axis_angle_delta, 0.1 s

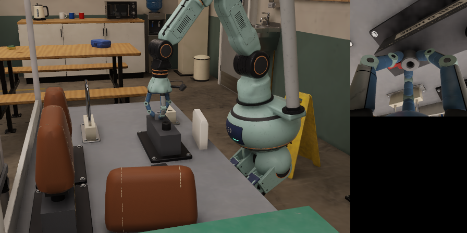R 413 85 108, 3 1 -100, 88 47 3, 26, tips 0 -19 145, 19 12 145, -19 10 145. Base. Camera 853 1421 566, -34 -89 -31, -94 35 1

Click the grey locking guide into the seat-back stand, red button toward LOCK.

position: -0.1 0.0 -0.3; rotation: -0.16 0.99 -0.02 0.5; gripper: 1.1; thumb: 0.0 1.7 -0.8; index: -2.4 -1.4 -1.4; middle: 2.5 -1.4 -1.5
base: 0.0 0.0 0.0
